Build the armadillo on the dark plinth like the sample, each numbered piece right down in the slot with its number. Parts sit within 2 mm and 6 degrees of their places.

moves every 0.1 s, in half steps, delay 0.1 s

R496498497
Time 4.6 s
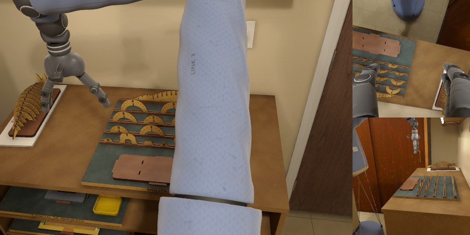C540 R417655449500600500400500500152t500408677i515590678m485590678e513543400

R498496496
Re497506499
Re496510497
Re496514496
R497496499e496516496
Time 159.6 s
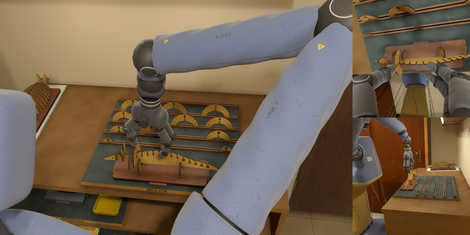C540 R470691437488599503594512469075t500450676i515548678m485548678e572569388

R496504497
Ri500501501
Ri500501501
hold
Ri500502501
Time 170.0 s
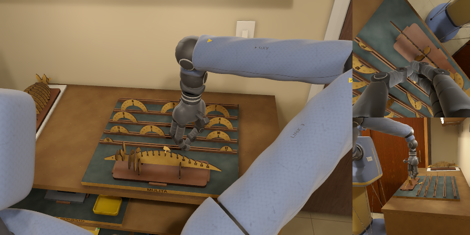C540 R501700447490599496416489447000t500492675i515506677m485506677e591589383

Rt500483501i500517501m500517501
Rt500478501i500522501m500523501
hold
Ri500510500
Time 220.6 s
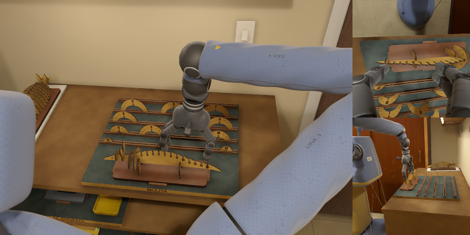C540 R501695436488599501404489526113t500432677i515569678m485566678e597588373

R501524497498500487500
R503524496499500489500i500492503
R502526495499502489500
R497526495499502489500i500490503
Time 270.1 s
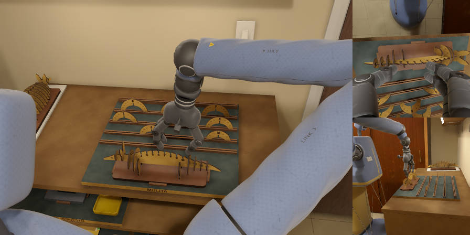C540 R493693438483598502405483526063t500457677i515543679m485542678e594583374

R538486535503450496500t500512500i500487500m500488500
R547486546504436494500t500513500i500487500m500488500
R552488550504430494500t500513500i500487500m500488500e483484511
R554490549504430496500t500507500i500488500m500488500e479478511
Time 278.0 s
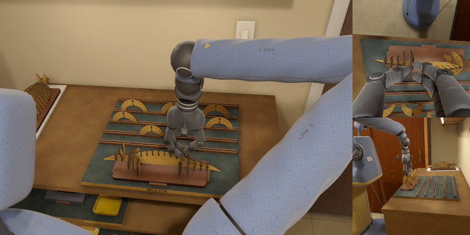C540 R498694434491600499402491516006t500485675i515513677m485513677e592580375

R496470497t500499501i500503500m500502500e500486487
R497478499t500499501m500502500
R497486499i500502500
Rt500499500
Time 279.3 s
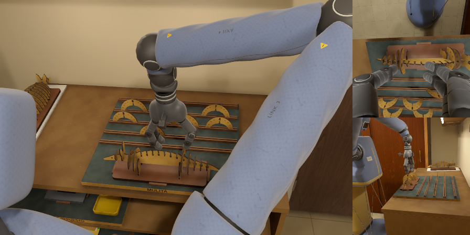C540 R489689437509600498404510526070t500453676i515545678m485545678e570565388

R489500501501504493500
R501504497501502497500
R499508498498500496500
R496506500
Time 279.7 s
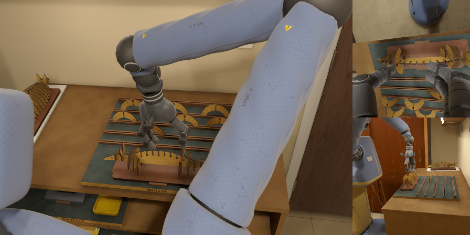C540 R486690438517598496406517530076t500450676i515549678m485549678e559560392

R496504500
R499506498503500501500i500503501
R501506497i500504501
R501506497500500500500i500505501
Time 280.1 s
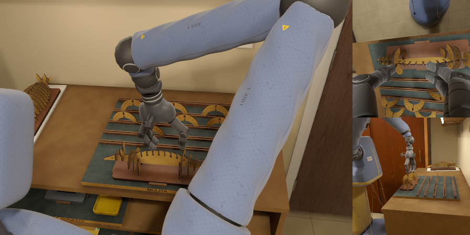C540 R485691438517598496406517530075t500450676i515546677m485549678e558561393

Ri500505501
Ri500506502
Ri500507502
hold
Ri500508502
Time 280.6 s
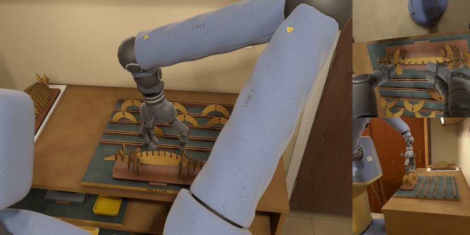C540 R485691438516599496406516530075t500450676i515546677m485549678e559561393

Ri500509502
hold
R499504498501500497500i500510502
R499504498502500499500
R499506498501500502500i500511502
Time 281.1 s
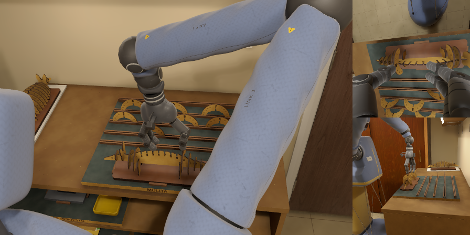C540 R486691438515599496406515530075t500450676i515547678m485549678e560561393

R499508498501500502500
R499510498502500504500i500511502
R496512497502500504500
R498514496502500504500i500512501
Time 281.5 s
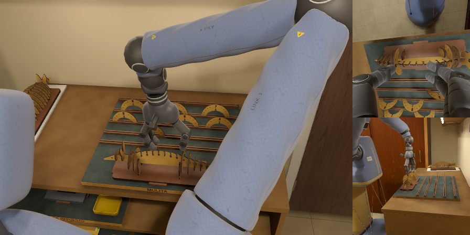C540 R486692438511599497405511530075t500450676i515547678m485549678e564563391

R499514498502500504500
R501514497501500506500i500513501
R501516497503500510500i500513501
R501514497502500513500t500499501i500505500
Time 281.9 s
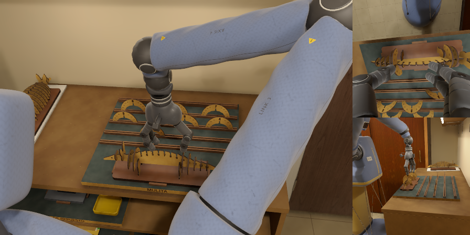C540 R486693438505600498405505530078t500449676i515552679m485549678e569566389

R501514497503500514500i500504500e543528479
R499514498504500513500t500500501i500503500e543528479
R496518497504500512500i500501500
R496522497502500513500i500499500
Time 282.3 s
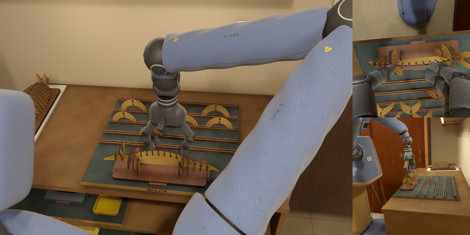C540 R487693438498600500405498530081t500448676i515555679m485549678e576569385

R497524499502498513500t500501502i500495500
R498498501499500498500
R497498499i500496499
hold
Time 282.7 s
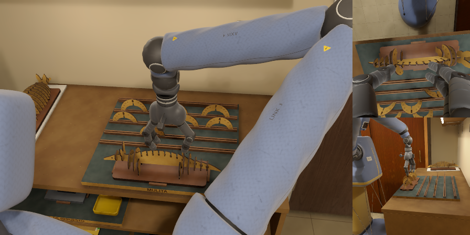C540 R487692438501600499405501530078t500449677i515551679m485549678e575569386

Rt500501501
R500502496503500505500
hold
R495500498
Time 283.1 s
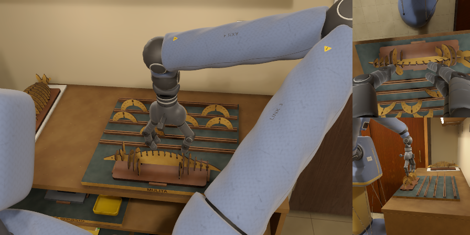C540 R487692438499600499405500531076t500450678i515549678m485549678e576569385

R495490498
R496486497t500500499
hold
R499494498
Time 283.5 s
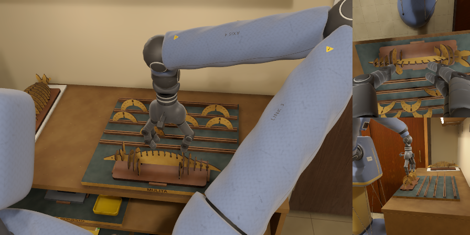C540 R487691438498600499405499531077t500450677i515549678m485549678e576569384

R497496499
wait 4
R497498499
hold
hold
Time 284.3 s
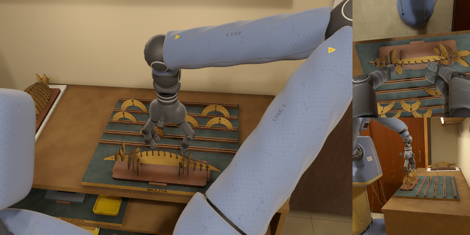C540 R487691438498600499405498531077t500450677i515549678m485549678e577569384

R495498498500498496500t500497500i500502500m500503500
R494498496500498491500t500496500i500503500m500504500
R492498497498498487500t500497500
R495498498497498486500e457476521
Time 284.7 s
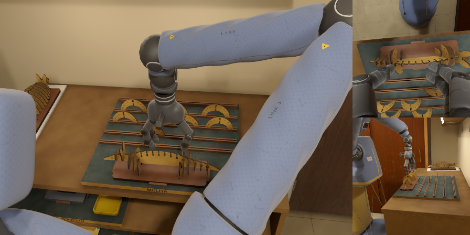C540 R486691438502600499405502530082t500447677i515551678m485551678e574567385

R496498497
R496498497500500496500
R499502498500500496500
R497506499500500496500
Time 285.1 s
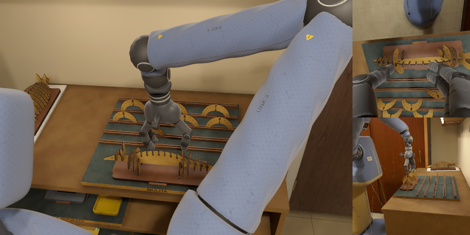C540 R486691438508600498405508529083t500447677i515552678m485552678e568564388

R495506498
R494504496500500500500
R493502499501500502500
R493502499500500504500
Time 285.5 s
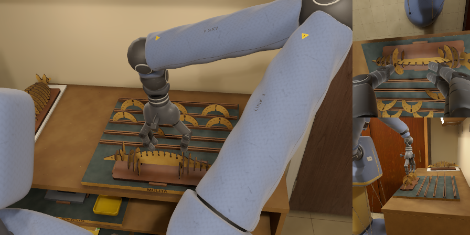C540 R486692438509600498405509529082t500447677i515551678m485552678e566564390

R495502498
Ri500504501
hold
Ri500505501
Ri500506501
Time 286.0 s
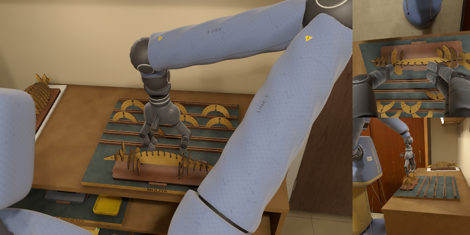C540 R485693438507600498405507529082t500447677i515549678m485552678e568565390

Ri500507501
Ri500508501
hold
Ri500508500
R499502498i500509500
R501504497502502499500
R498504496503502501500i500509500
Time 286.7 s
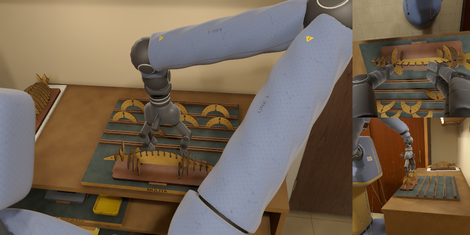C540 R486693438506600498405507529082t500447677i515551678m485552678e568565389

R495506498502502504500i500509501
R491508500500500504500
R489510501502500504500i500510501
R487512500501502506500
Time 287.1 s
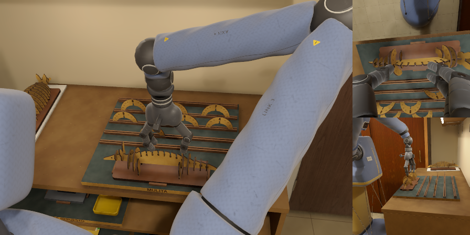C540 R485693438503600499405503530083t500445677i515549678m485552678e571567388

R488512499502502513500i500513500
R493514499503500514500i500516500
R497514499504500516500t500503500i500519500
R495514498504500513500i500520500
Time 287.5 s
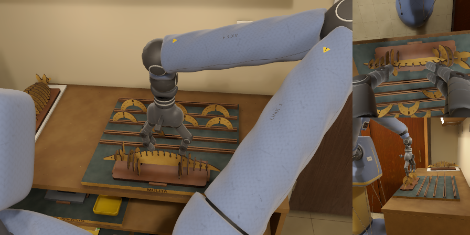C540 R484694438496600500405496530081t500445676i515545678m485552678e576570386

R495514498503500510500i500522500
R492516497t500502501i500523500
R491518500503500505500i500524500
R491520500i500525499
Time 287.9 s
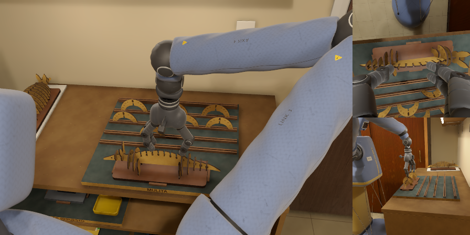C540 R485695438492600501405492531081t500446676i515546678m485552678e581574384

R492520497i500526499
R492522497i500527499e516518496
R490522498501500506500i500528499
R497498499500500500500t500501502i500529499
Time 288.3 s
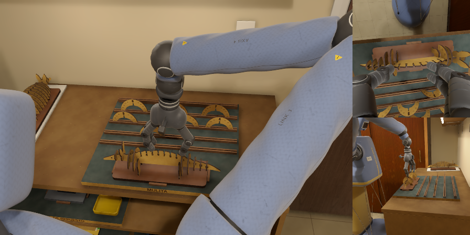C540 R485695438492600501405492531080t500447676i515547677m485552678e581573384

Ri500530499
Rt500499501i500523499
Rt500499500i500489500
Ri500480501
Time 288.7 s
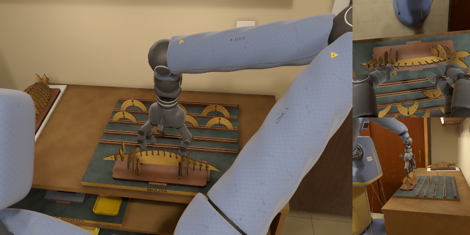C540 R485694438493600501405493531094t500447677i515574677m485552678e579572384

Ri500482501
R498500496
R496492497t500499500i500496500
R497484499i500498500
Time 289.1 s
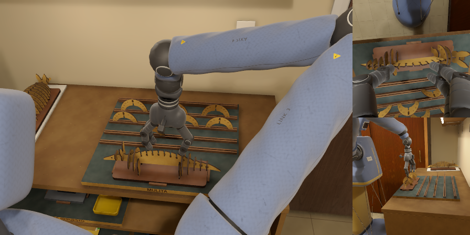C540 R485694438492600501405492531084t500447677i515554678m485552678e580573383

R499486498
hold
hold
hold
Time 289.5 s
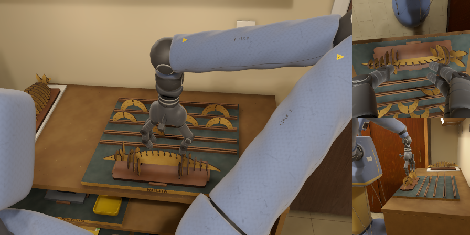C540 R485692438492600501405492531084t500446677i515553678m485552678e581572382

R496496500500498500500t500508499i500492500m500491500
R496494504500492500500t500511499i500488500m500488500
R492494515502480499500t500512500i500488500m500488500
R487494527502468499500t500512500i500488500m500488500
R479494544499450498500t500512500i500488500m500488500
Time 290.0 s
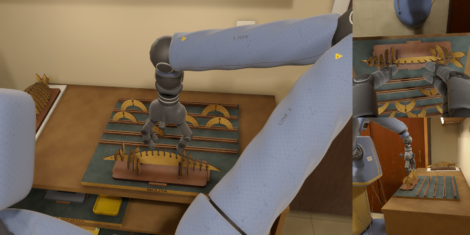C540 R484692440492600501403492523064t500456676i515543678m485542678e580572383

R477494556499436498500t500512500i500488500m500488500e454486538
R473496563502428499500t500512500i500488500m500488500e444482539
R471496566504424498500t500512500i500488500m500488500e440482541
R471500566504422498500t500501500i500499500m500499500e433486545
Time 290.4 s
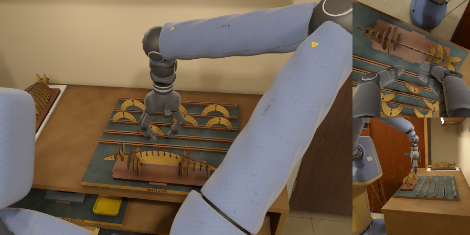C540 R480691451493600497402492479035t500471677i515529678m485528678e570569391

R471502566502422499500t500508497i500493498m500494498e430486544
R471508566502422499500t500504500i500496500m500496500e427488546
R471514566502422499500e424492545
R473520563504424498500t500501502i500497501m500497501e426496544
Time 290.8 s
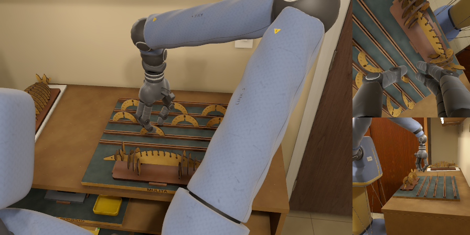C540 R474692466496600494430492429019t500480675i515521677m485521677e554565401

R477524556504432498500t500508497i500493498m500493498e442516545
R480532546504446498500t500501500i500498500m500499500e467536546
R485542532503460501500
R491548518503476501500m500502501
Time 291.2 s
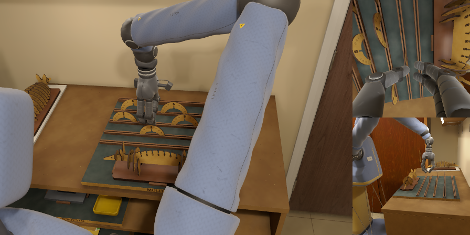C540 R470698479500600493473493404009t500484675i515516677m485516677e541567410

R494548505502490499500
R496534500
R497518499
R499506498
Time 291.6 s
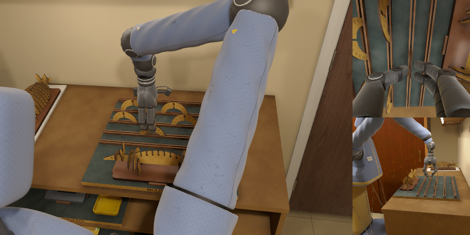C540 R469708482500600493484493402013t500481677i515517678m485517678e539573415

hold
hold
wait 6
R498498496
hold
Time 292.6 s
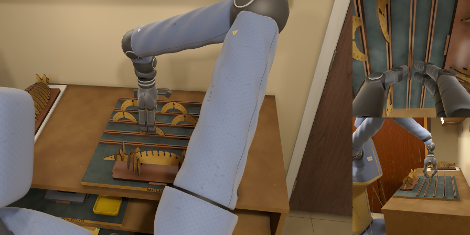C540 R469709482500600494484494402013t500481677i515517678m485517678e539574415

hold
hold
R499496498t500505500i500495500m500495500
hold
Rt500505500i500495500m500495500
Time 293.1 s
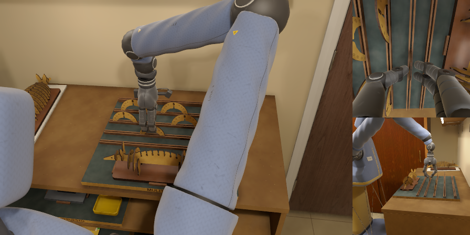C540 R469709481500600494484494402009t500484677i515515678m485515678e539574415

Rt500505500i500495500m500495500
Rt500505500i500495500m500495500
Rt500501500i500498500m500499500
Rt500511495i500492496m500492496
Rt500521488i500483492m500484492
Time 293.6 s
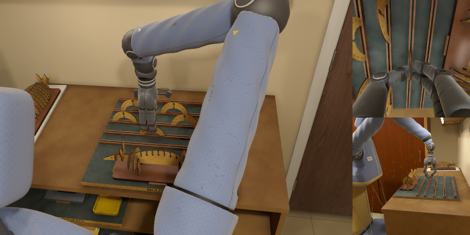C540 R469709481500600494484494402001t500487677i515511679m485511679e539574415

Rt500529482i500477488m500478488
Rt500528484
Rm500478489
hold
hold
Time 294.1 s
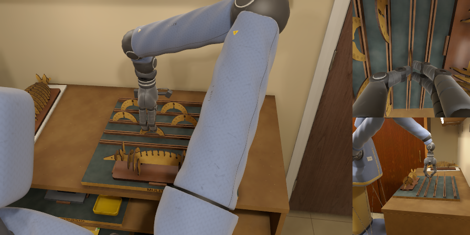C540 R469709481500600494484494402000t500490676i515510678m485510677e539574415

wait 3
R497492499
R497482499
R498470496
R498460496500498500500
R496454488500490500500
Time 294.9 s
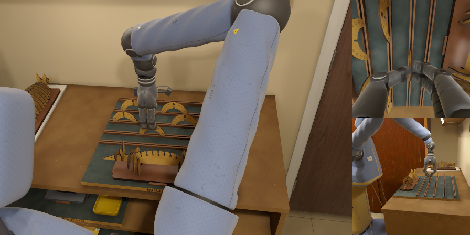C540 R469706481500600494484494402000t500490676i515510678m485510677e540572414

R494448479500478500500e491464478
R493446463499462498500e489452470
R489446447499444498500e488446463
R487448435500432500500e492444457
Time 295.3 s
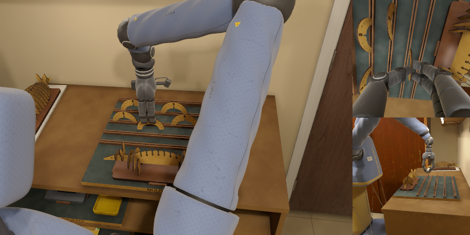C540 R468696477501600494500494400000t500490675i515510678m485510677e539564408

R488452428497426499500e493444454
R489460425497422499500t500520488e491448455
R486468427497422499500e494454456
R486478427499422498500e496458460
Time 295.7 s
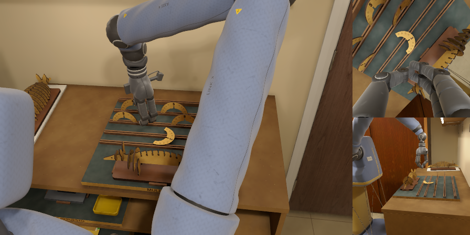C540 R466686463505600495552493415000t500497673i515505676m485505675e537551398

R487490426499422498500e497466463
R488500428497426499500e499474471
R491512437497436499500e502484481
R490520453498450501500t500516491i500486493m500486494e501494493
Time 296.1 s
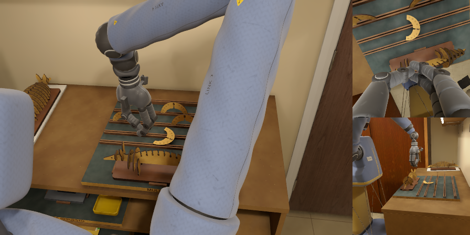C540 R464683447508600498590492457000t500497673i515505676m485505675e536542389

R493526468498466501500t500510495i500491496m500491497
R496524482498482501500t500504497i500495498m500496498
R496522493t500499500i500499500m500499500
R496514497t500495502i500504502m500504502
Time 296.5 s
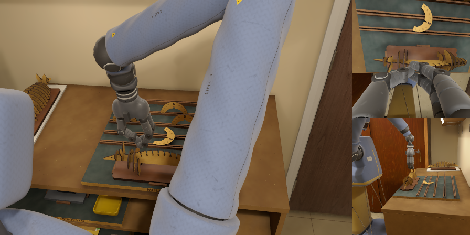C540 R463689440508600499598492484000t500496673i515505676m485505676e535542389

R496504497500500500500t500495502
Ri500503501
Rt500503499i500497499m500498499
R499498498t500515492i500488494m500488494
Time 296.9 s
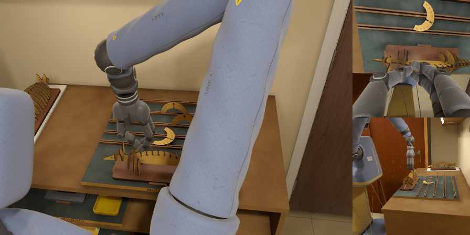C540 R463691440507600499598493484000t500491675i515508678m485509678e535543390

Rt500525486i500480490m500480490
Rt500521488i500483491m500483491
Rt500514492i500489494m500489494
Rt500507496i500493497m500494497
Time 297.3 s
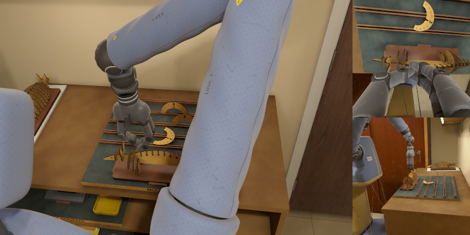C540 R463691440507600499598493484000t500496673i515505676m485505676e535543390

Rt500502498i500498499m500498499
Rt500496501i500502501m500503501
R501498506500502500500t500495501i500505501m500505501e511512508
R508496521500506500500t500486502i500514502m500514502e531530518
R524496548501512502500t500477503i500521502m500522502e545542522
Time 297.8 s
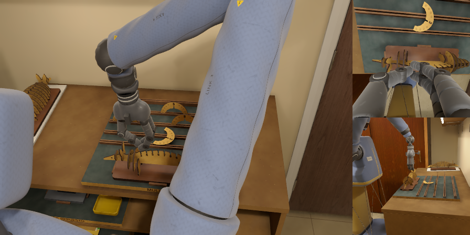C540 R463691441507600499598493483000t500491674i515508677m485509677e536544391

R545496580502520504500t500477502i500522501m500521501e546544520
R557494606503528505500e558562527
R559494614503530505500t500494500i500507500m500506500e553562529
R556496606503528505500i500502500
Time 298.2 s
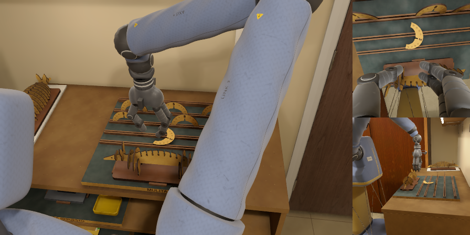C540 R474690459503600499594496467041t500467676i515531678m485531678e546554395

R543494586504524504500e530546523
R528494555505516502500t500501500e530546521
R513494525i500499500m500499500e517528512
R501496506502502499500
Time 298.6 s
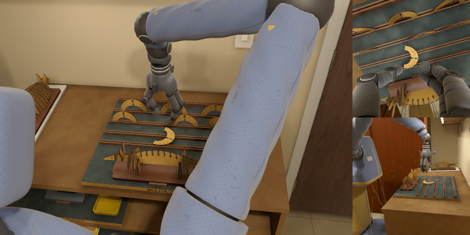C540 R483690476500600500588500453042t500467676i515532678m485531678e554564400

R495496498
hold
hold
hold
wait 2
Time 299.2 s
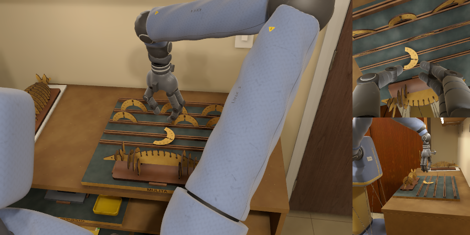C540 R483690476500600500588500453040t500468676i515531678m485530678e554565400

hold
Rt500497502i500503501m500503501
Rt500483505i500517504m500517504
Rt500467505i500535504m500536504
Rt500453500i500550499m500551499
Rt500460497m500538497
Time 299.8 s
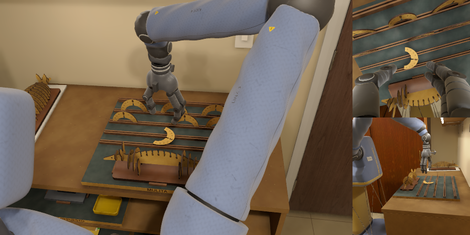C540 R482690476500600500588500453090t500443682i515556683m485556683e554565400

Rt500477496i500526495m500525495
Rt500487496m500511497
Rt500493497
Rt500496498
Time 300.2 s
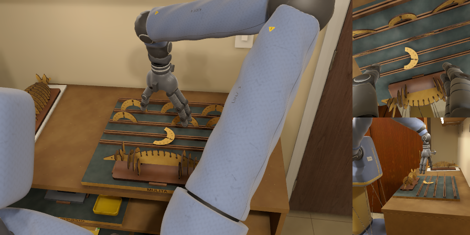C540 R482690476500600500588500453152t500410677i515590678m485589678e554565400

R501498497t500508500i500492500m500492500
R503498496t500513500i500488500m500488500
R505498493t500512500i500489500m500489500
R509500491t500509499i500490499m500490499
